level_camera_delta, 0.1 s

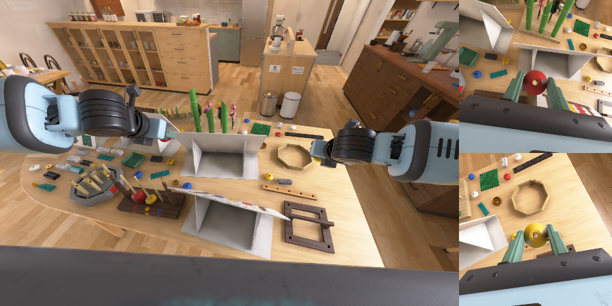R 322 397 380, 21 77 60, 94 2 -35, 42. L -208 310 391, 12 74 66, 98 1 -18, 43. Base. Head 3 45. Camera 670, 0 71 70, 100 0 0

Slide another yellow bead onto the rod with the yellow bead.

R466456493503475499490 L500499500500500500490 B500500500 E500499
